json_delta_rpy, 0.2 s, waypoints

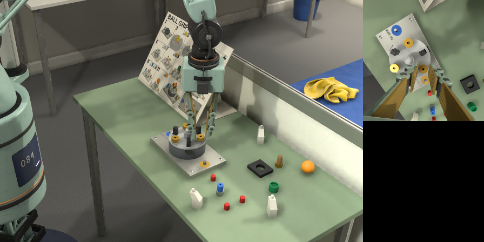R 590 261 857, 0 0 -100, 97 24 0, 29. Base. Camera 865 -923 1693, -23 80 -55, 96 28 1

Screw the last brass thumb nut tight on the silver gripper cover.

{"arm": {"position": {"x": -0.9, "y": -0.1, "z": 0.8}, "rotation": {"roll": 0.0, "pitch": 0.0, "yaw": 38.9}}}
